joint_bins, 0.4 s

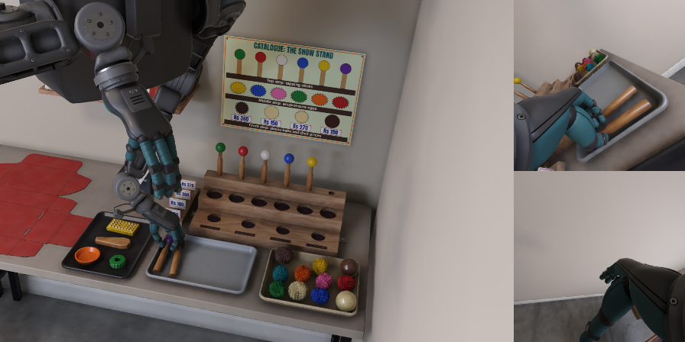R joints 94 68 -76 139 -110 89 -110, 422 -201 668, 0 0 -100, 100 0 0, 96, tips 15 -12 123, 21 106 124, 4 106 125, -13 107 122. L joints -41 10 -49 64 101 68 -41, -51 159 33, 0 12 -99, -80 -59 -7, 18, tips 15 -30 124, 23 -64 125, 6 -64 125, -10 -40 66. Torso joints 660. Base. Camera 1092 -641 1170, -60 60 -53, 68 73 7

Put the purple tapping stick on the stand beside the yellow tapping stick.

128 128 128 128 128 128 128 255 128 128 128 128 128 128 128 128 128 128 128 128 132 126 129 120 128 125 131 49 128 128 128 128 128 128 128 128 128 128 128 128 128 128 128 128
